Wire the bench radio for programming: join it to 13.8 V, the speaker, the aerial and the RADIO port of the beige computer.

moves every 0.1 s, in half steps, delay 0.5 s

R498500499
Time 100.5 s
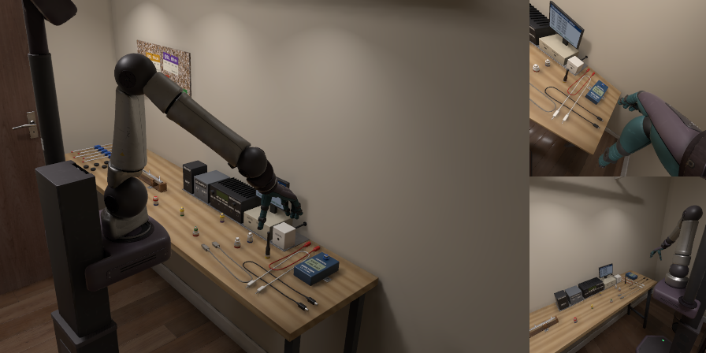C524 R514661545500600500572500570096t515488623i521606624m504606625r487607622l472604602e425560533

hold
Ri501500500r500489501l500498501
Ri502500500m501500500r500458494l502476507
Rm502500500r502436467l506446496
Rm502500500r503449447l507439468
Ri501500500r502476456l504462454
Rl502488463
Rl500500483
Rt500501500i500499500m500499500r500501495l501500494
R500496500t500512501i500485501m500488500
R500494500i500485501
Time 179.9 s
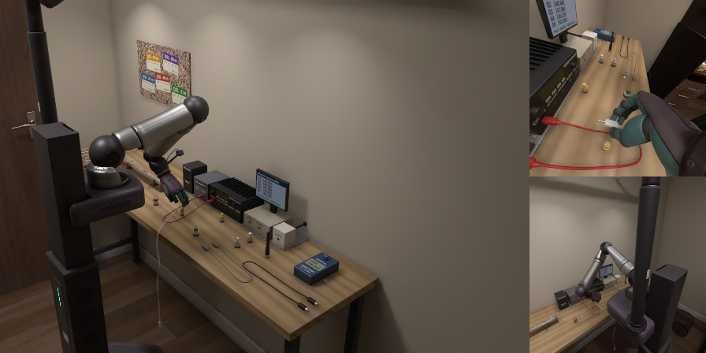C524 R423725693530593521550503413008t515535624i524558625m506559625r490543556l478542551e441617666

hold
Rt502514496i498491496m500494498
hold
hold
hold
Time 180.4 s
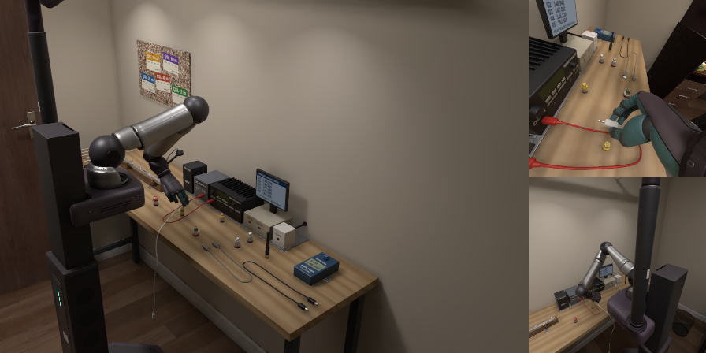C524 R423725693530593521550503413008t515535624i524558625m506559625r490543556l478542551e441617666

hold
hold
hold
hold
hold
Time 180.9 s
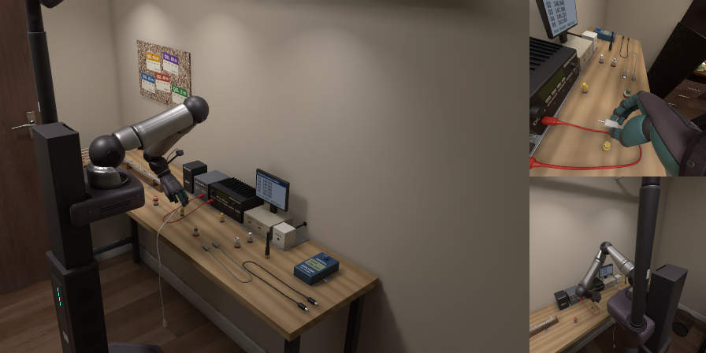C524 R423725693530593521550503413008t515535625i524558625m506559625r490543556l478542551e441617666

hold
hold
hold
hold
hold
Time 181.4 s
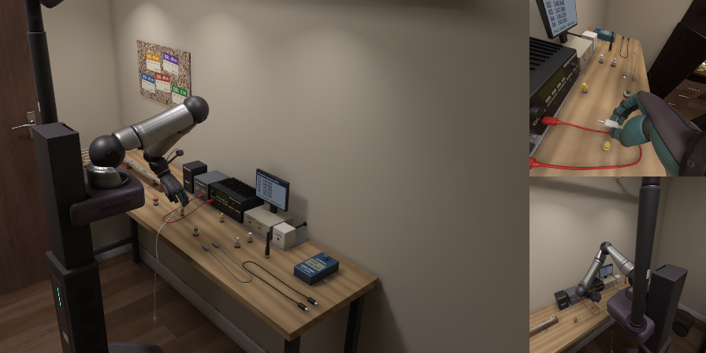C524 R423725693530593521550503413008t515535625i524558624m506559625r490543556l478542551e441617666

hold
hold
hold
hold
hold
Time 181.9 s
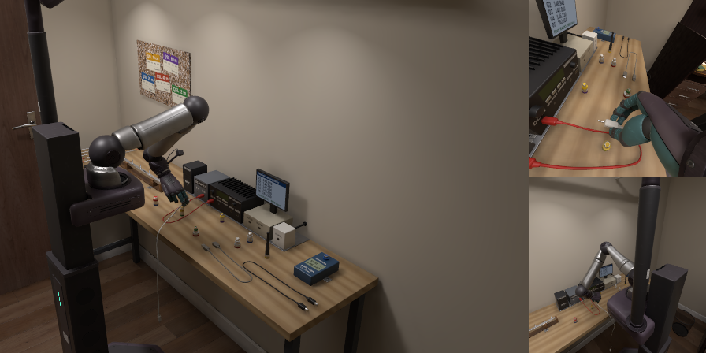C524 R423725693530593521550503413008t515535625i524558624m506559625r490543556l478542551e441617666

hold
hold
Rt503515495
hold
hold
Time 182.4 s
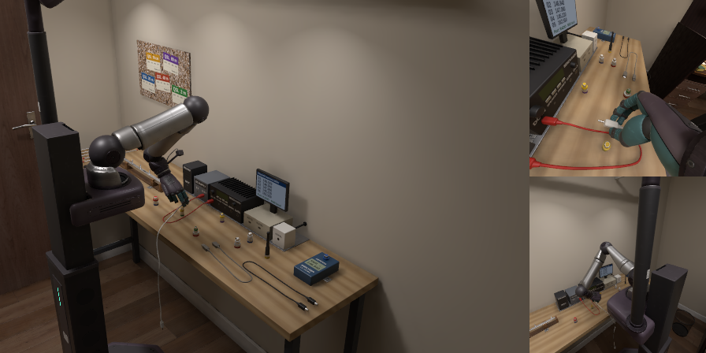C524 R423725693530593521550503413008t515535625i524558624m506559625r490543556l478542551e441617666

hold
hold
hold
hold
hold
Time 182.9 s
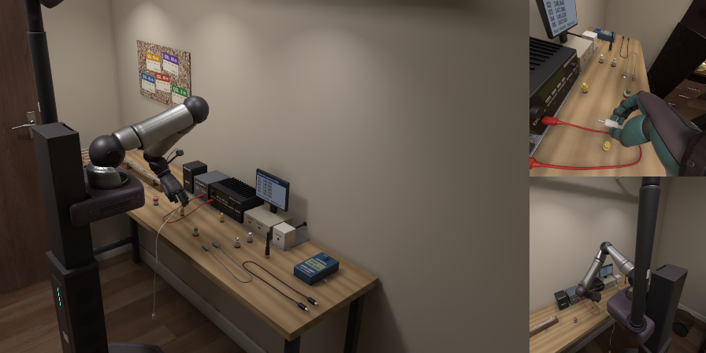C524 R423725693530593521550503413008t515535625i524558625m506559625r490543556l478542551e441617666

hold
hold
hold
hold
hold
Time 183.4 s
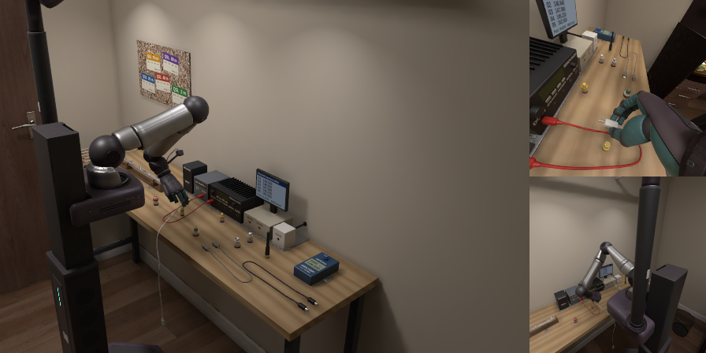C524 R423725693530593521550503413008t516535625i524558625m506559625r490543556l478542551e441617666

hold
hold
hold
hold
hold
